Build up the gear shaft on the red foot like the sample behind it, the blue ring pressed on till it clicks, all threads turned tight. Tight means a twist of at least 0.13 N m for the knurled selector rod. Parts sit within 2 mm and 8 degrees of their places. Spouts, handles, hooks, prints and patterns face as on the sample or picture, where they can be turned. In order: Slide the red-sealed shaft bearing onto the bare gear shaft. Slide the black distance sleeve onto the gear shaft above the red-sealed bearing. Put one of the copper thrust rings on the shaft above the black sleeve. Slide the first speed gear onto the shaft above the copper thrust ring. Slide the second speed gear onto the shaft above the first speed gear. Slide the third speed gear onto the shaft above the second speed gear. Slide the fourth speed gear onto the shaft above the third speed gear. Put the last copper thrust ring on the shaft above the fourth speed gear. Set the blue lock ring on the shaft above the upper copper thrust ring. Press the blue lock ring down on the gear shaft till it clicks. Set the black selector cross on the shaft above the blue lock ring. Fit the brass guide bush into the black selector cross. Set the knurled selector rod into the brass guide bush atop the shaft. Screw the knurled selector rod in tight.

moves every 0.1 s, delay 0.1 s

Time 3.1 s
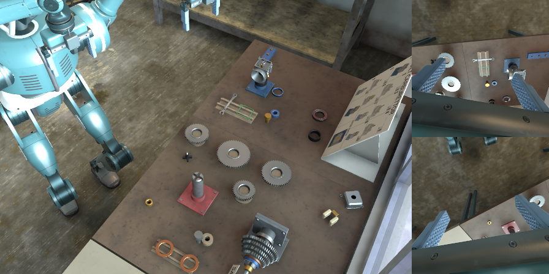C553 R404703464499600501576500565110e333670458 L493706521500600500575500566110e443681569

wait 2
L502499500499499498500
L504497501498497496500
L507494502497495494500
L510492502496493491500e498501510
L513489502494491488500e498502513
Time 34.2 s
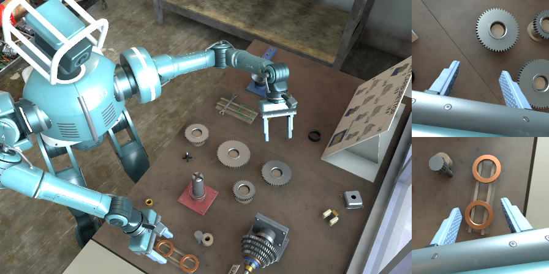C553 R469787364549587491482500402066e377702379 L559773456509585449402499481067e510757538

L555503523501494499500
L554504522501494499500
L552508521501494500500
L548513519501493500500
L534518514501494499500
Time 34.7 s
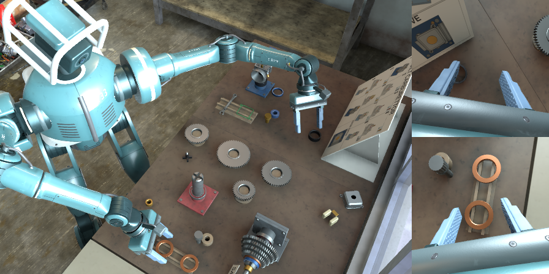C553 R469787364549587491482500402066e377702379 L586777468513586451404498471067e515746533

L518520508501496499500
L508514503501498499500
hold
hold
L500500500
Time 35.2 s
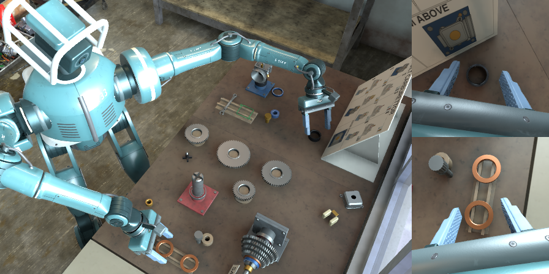C553 R469787364549587491482500402066e377702379 L594783471516587453406500467067e517739530

L500501500500500500490
L500505501
L500511502
L500515502
L499515501
L499513500
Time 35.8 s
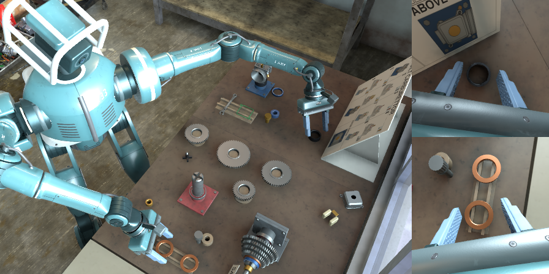C553 R469787364549587491482500402066e377702379 L594787472516587453406500467057e517740530

L500511500
L501506500
hold
hold
L500500500500500500478
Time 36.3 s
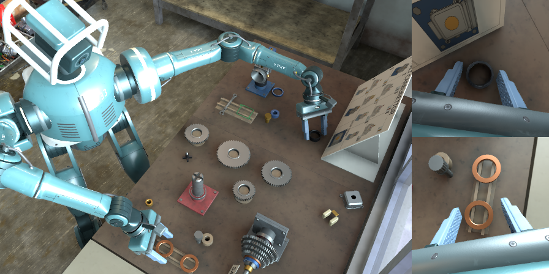C553 R469787364549587491482500402066e377702379 L593791472517586453406500467057e517741530

hold
hold
hold
hold
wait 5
L500498500
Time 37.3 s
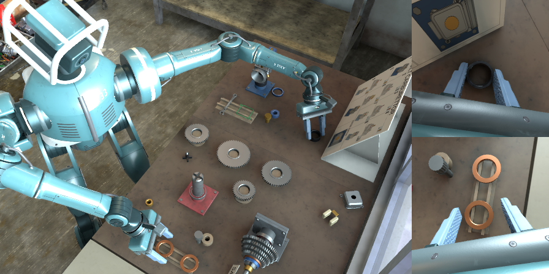C553 R469787364549587491482500402066e377702379 L593791472516586453406500467042e517741530

L500489501
L497478499
L483472490500502500500
L468472481500505500500
L459475476500506500500
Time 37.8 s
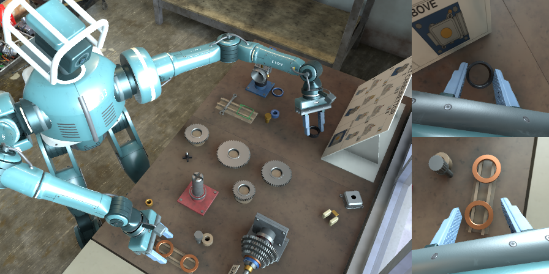C553 R469787364549587491482500402066e377702379 L589782469516586452405500469042e516743532

L454479473500506500500e494513508
L452482472500506500500
L452483472500506500500
L452483471500506501500
L452482471500506501500
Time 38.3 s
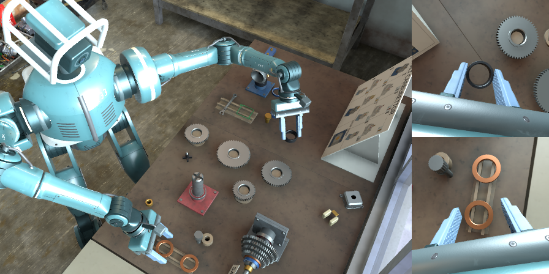C553 R469787364549587491482500402066e377702379 L565772454511586451402501479042e513750535

L452482471500506501500
L452483471500506501500
R500500500 L452483471500506501500
L452482472500506500500
L452482472500506500500
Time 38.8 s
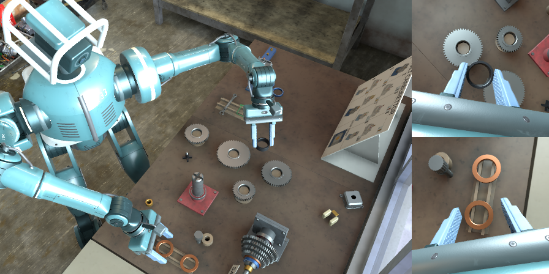C553 R469787364549587491482500402066e377702379 L539762438506587451401500489042e515744533

L452483472500506501500
L452483471500506501500e505465482
L453484471499506501500
L453491472499506501500
L455496473499506500500
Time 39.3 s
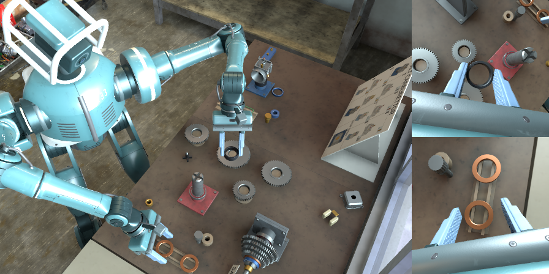C553 R469787364549587491482500402066e377702379 L514753423500587450400500500042e518726524

L457504474500506500500
L460509476500505501500
L467510480500504501500
L476508486499503500500
L487504492499502500500e500496490
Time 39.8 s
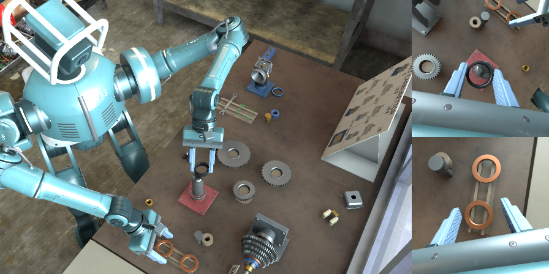C553 R469787364549587491482500402066e377702379 L493756411496587451400500509042e517710511

hold
hold
hold
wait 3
L501500499
hold
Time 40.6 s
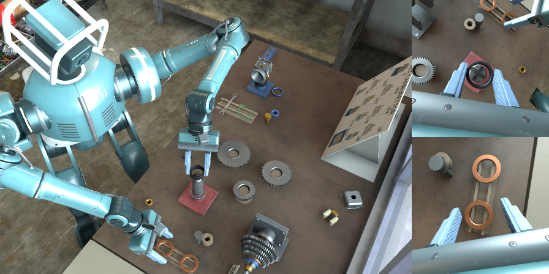C553 R469787364549587491482500402066e377702379 L491757409495587450400500510042e517709508

hold
hold
R497504504 L500503500
R495507507e499499500 L500506500
R497510506e500503498 L500508500
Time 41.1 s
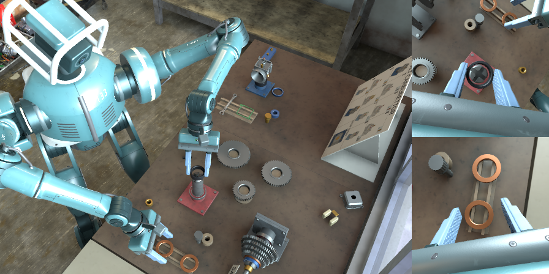C553 R468787364549587491482500402066e377702379 L492757409495587450400500510042e517709508

R499511502e501506496 L500510500
R500508501e501505497 L500516499
Re500502499 L500521500
L500526500
L500530500
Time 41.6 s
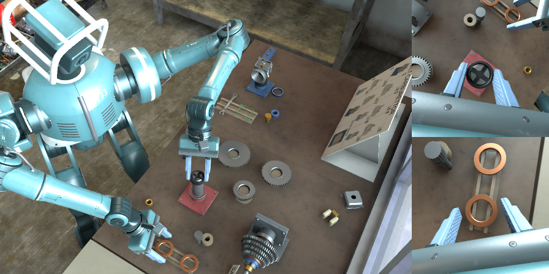C553 R468791366549587491482500402066e377703378 L492766409495587450400500510042e519712507

L500531500
L500530500
L500523500
L500515500
L500506500
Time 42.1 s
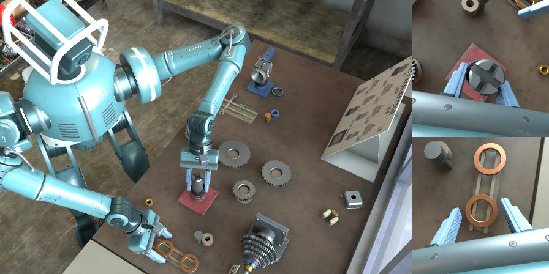C553 R468791366549587491482500402066e377703378 L492780409495587450400500510042e520714505

hold
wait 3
R500501499
hold
hold
hold
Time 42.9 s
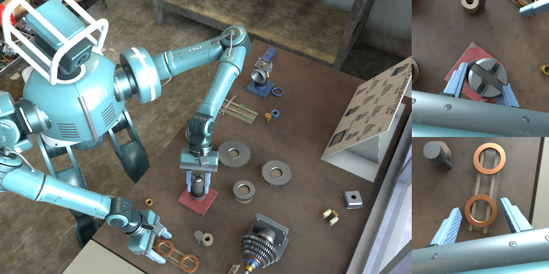C553 R467791366549587491482500402066e377704378 L492781409495586450400500510042e520715504

R501500500500500500478 L500501500500500500540
L500501500500500500540
R500500500 L500501500500500500540
L500500500500500500540
L500500500500500500540
L500500500500500500539
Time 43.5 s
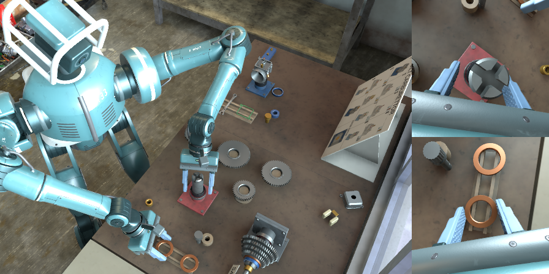C553 R468791366549587491482500402051e377704378 L492781409495586450400500510071e520715504

hold
hold
hold
hold
hold
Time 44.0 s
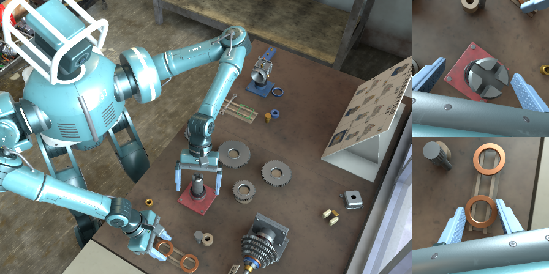C553 R468791366549587491482500402051e377704378 L492781409495586450400500510110e520715504

hold
L501496503
L501489508501499500500
R500494500 L502483519505498500500e499504517
R500485500 L504479532509497499500e498507523
R503473506500498500500 L509481541512497499500
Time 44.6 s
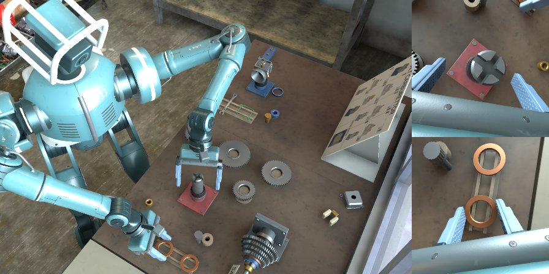C553 R468791366549587491482500402051e377703378 L492777413496588453400500508110e520715508

R509464517500495500500 L515486544514496499500
R515460528500493500500 L521495542515496499500
R518462534500491500500 L527503537514496500500
R519464537500490500500 L530509532513496500500
R520465537500491500500 L531512531513496500500
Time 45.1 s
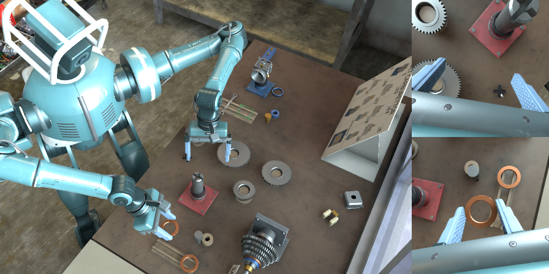C553 R473773376550587496492500400051e376698381 L500772434499597474400500502110e518723522

R521469539500491500500 L532513530513497499500
R522475541500491500500 L532512530512497499500
R522484541500492500500 L528510526510497500500
R522493541500492500500 L522508521508497500500
R520499537501493500500e521501516 L515506513506498499500
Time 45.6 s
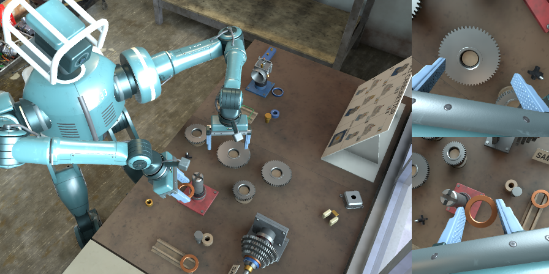C553 R484758397549587504508500400051e384695388 L516778450499600495400499496110e518733527

R515502529501495500500e517502513
R509501518500497499500
R504501508 L500500501
hold
L500500500
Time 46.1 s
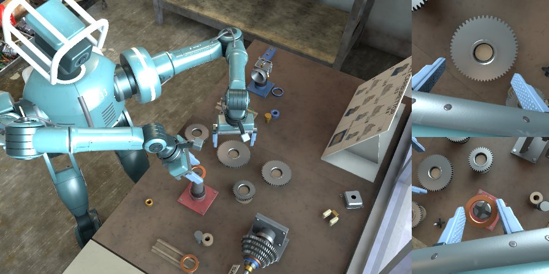C553 R491758410549587508516500401051e392695394 L520780454500600500400500494110e517734528

hold
R500503499 L499503500
R501508500 L499508500
R502512500 L500514499
R501512500 L501517498
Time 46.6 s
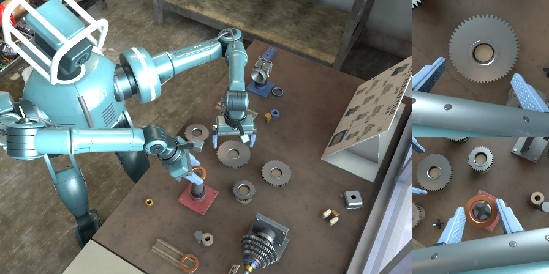C553 R492760410550586508516500401051e392696393 L520782454500600500400500494110e517735528

R500515500 L500515497
R500522500 L500509494
R500529499 L500504494
R501534500
R501529500
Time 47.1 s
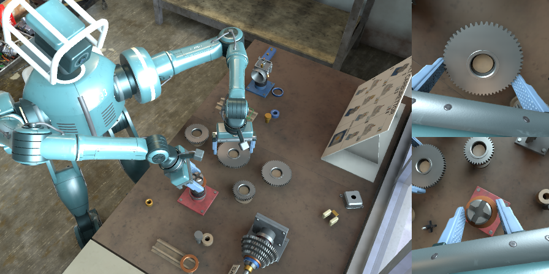C553 R492772410549586508516500401051e394700393 L520787451500600500400500494110e518733527

R501522500
R500513499
R500505500
hold
R500501500
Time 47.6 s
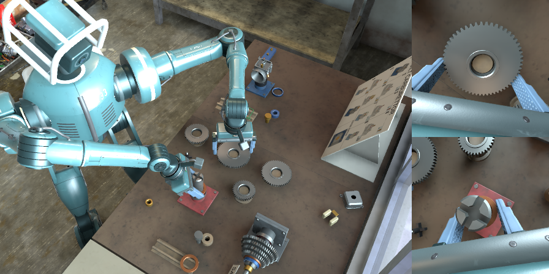C553 R492780410550586508516500401051e397703392 L520787451500600500400500494110e518733526

hold
R500501500500500501514 L500500500500500501460
L500500500500500501460
L500501500500500500460
L500501500500500500490
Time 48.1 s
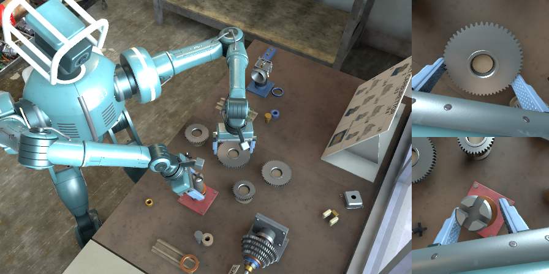C553 R492780410549587508516500401065e397703392 L520787451500600500400500494108e518733527

L500501500500500500490
L500501500500500500490
R497496499
R491488498
R479480495500501500500 L500495500
R465476491500502500500 L500484500
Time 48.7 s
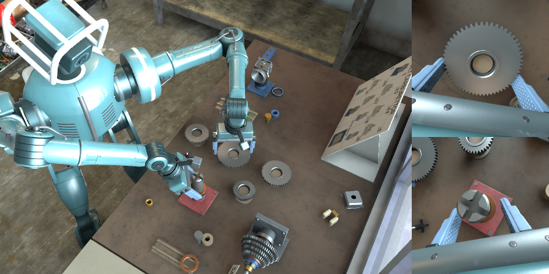C553 R489777409549587508516500401065e395702392 L520787451500600500400500494108e518733527

R465478479500503500500 L497468494e501488495
R478484463500504500500 L490456486
R494492450500504500500e483509482 L485450479
R505498445500503500500e495519482 L482449474500499500500
R511500445500503500500e502524484 L478454471
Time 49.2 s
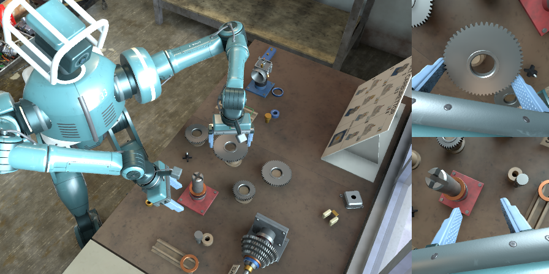C553 R478769392550587505510500401065e380696384 L516768445500600500400500494108e518723521

R512501444500504500500e506525487 L475463467
R512502445500504500500e510526490 L473475465
R512504446500504500500e514528493 L472488463
R511514452500504500500e516530495 L472500463
R509526463499504500500e515529497 L472506463499499500500
